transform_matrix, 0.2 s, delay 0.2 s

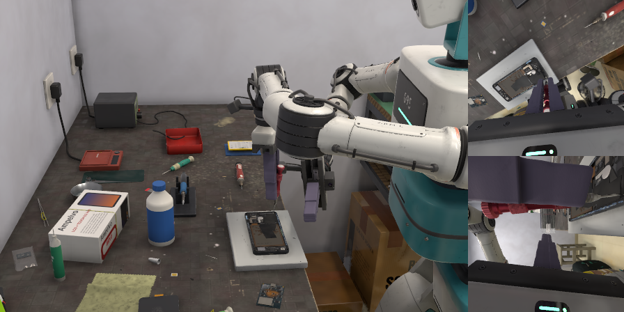R 311 -2 86, 15 99 -6, -16 -3 -99, 0. L 384 -119 76, -7 3 -100, -28 -96 0, 11. Base. Camera 432 973 646, 3 -91 -41, -100 -4 1
right matrix: 0.976 -0.160 0.149 0.311 -0.156 -0.032 0.987 -0.002 -0.153 -0.987 -0.056 0.086; gripper: 0.000
left matrix: 0.958 -0.276 -0.071 0.384 -0.275 -0.961 0.025 -0.119 -0.075 -0.005 -0.997 0.076; gripper: 0.011
base: 0.000 0.000 0.000

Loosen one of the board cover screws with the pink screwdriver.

right matrix: 0.976 -0.160 0.149 0.311 -0.156 -0.032 0.987 -0.003 -0.153 -0.987 -0.056 0.086
left matrix: 0.386 -0.922 -0.024 0.382 -0.919 -0.387 0.073 -0.122 -0.076 -0.006 -0.997 0.076; gripper: 0.000
